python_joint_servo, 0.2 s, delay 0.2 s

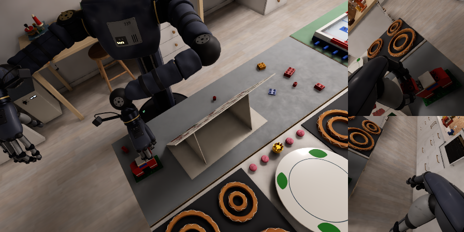R joints 85 44 -53 92 -112 91 -154, 610 -227 334, 0 0 -100, 97 25 0, 96, tips 15 -12 123, 21 106 124, 4 106 125, -13 107 122, -28 104 102. L joints 93 19 -101 94 54 -87 103, 595 53 136, 1 0 -100, -92 -40 -1, 26, tips 15 -26 124, 24 -67 125, 6 -67 125, -10 -42 56, -22 -42 51. Torso joints 672. Base. Camera 893 267 796, -55 -12 -83, 4 98 -17
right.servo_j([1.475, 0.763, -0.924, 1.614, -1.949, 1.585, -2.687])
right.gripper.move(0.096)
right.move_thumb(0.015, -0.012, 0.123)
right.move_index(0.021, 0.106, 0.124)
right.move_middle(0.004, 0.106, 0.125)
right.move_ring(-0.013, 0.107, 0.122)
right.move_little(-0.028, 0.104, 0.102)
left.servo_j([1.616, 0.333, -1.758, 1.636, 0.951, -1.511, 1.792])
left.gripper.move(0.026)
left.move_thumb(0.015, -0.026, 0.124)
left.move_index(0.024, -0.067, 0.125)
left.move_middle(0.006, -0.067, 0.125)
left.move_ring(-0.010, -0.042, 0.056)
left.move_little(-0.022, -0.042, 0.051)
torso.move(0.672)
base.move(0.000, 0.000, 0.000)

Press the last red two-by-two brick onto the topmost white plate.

left.servo_j([1.597, 0.317, -1.764, 1.606, 0.931, -1.503, 1.805])
left.gripper.move(0.011)
left.move_thumb(0.017, -0.045, 0.118)
left.move_index(0.022, -0.058, 0.122)
left.move_middle(0.005, -0.056, 0.121)
left.move_little(-0.021, -0.041, 0.051)
